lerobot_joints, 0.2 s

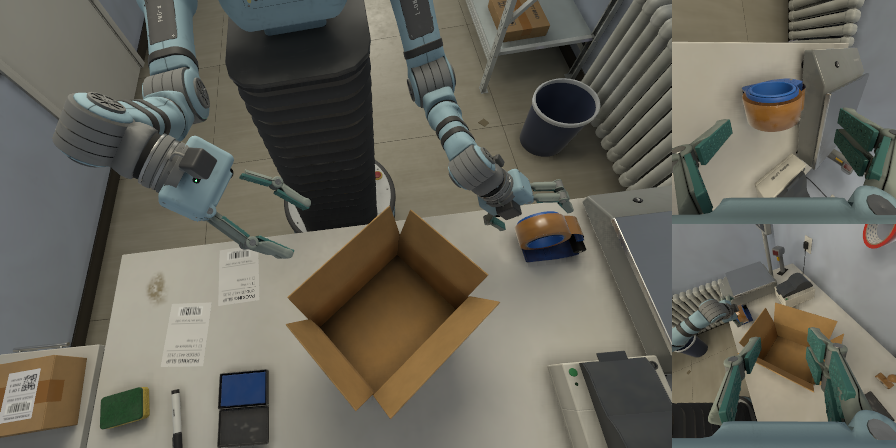R joints 71 -6 64 44 -101 146, 583 -2 435, 30 73 -61, 89 -44 -9, 58. L joints 32 12 72 -31 -89 -13, 486 449 130, 15 67 -73, 1 73 68, 120. Torso joints 408. Camera 782 98 844, -42 -8 -90, 8 99 -12
{"right_j1.pos": 71.0, "right_j2.pos": -5.6, "right_j3.pos": 63.7, "right_j4.pos": 44.1, "right_j5.pos": -100.6, "right_j6.pos": 145.7, "right_grip.pos": 49, "left_j1.pos": 31.7, "left_j2.pos": 11.9, "left_j3.pos": 71.8, "left_j4.pos": -31.0, "left_j5.pos": -89.2, "left_j6.pos": -12.7, "left_grip.pos": 100, "t1.pos": 408.1}

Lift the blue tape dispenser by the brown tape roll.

{"right_j1.pos": 71.8, "right_j2.pos": -5.5, "right_j3.pos": 63.2, "right_j4.pos": 44.2, "right_j5.pos": -100.8, "right_j6.pos": 146.0, "right_grip.pos": 49, "left_j1.pos": 31.9, "left_j2.pos": 12.1, "left_j3.pos": 72.6, "left_j4.pos": -30.8, "left_j5.pos": -90.0, "left_j6.pos": -13.3, "left_grip.pos": 100, "t1.pos": 384.3}
